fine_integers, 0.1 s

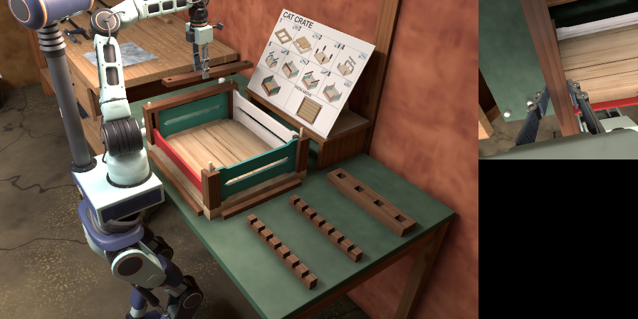R 456 246 294, 0 0 -100, 6 -100 0, 44. Base. Camera -309 -1140 1001, 46 67 -58, 83 -56 0
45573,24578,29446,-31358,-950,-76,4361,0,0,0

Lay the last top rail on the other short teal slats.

44277,18554,29806,-31472,-798,3,3412,-5,3,1
